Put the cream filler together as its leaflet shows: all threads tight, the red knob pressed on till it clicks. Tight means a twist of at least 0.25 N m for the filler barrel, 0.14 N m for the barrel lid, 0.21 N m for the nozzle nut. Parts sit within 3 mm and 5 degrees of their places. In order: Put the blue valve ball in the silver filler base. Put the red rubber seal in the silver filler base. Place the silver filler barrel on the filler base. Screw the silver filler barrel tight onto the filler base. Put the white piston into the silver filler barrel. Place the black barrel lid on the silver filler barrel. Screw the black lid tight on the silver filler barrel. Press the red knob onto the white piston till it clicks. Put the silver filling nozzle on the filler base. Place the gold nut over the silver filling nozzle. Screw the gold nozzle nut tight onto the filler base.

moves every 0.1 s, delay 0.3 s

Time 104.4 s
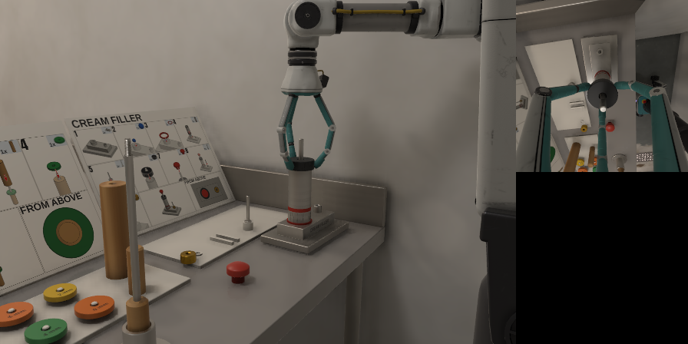C513 R522552493500600500524500403053t500468699i530517699m472517699e610478465

R500498498500584500500
R500498498500584500500
R500499498500584500500e501497500
R499499498500584500500
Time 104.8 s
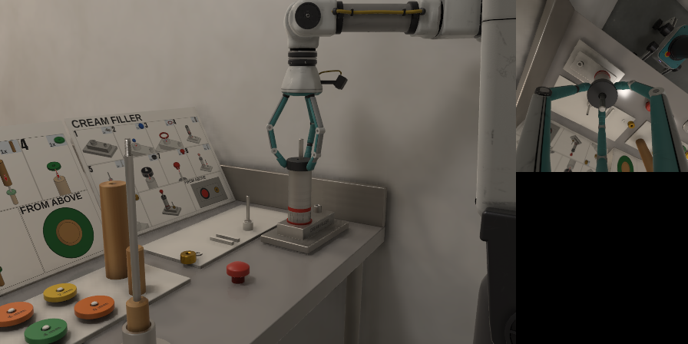C513 R522552493500600500432500427052t500468699i529516699m472516699e610479465

R499498498501584500500
R499498498501584500500
R500498499501584500500
R500498499500584501500
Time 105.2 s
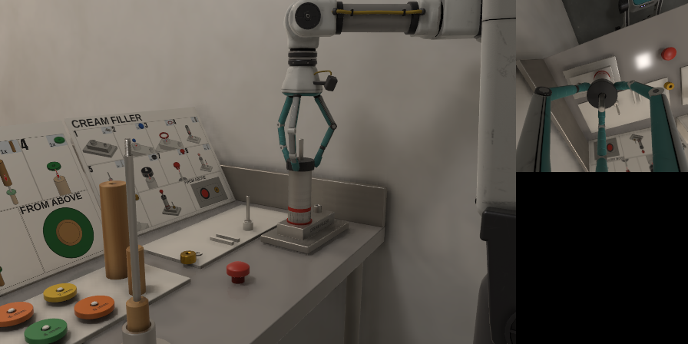C513 R522553493500600500400500497052t500468699i529516699m472516699e609478465

R500498499500584501500
R500498499500584501500
R499499499500583500500
R499498499500583500500e501498500
